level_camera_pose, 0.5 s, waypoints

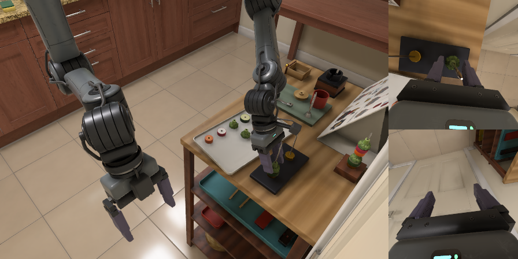R -89 527 287, 23 94 -24, 72 0 69, 94. L 243 692 549, 30 91 -30, -71 0 -70, 45. Base. Camera 760, 0 71 71, 100 0 0
R478632322523594476572500569094 L561673387530591470429500430045 B500500500

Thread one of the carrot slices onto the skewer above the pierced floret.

L525671417530591470429501430041
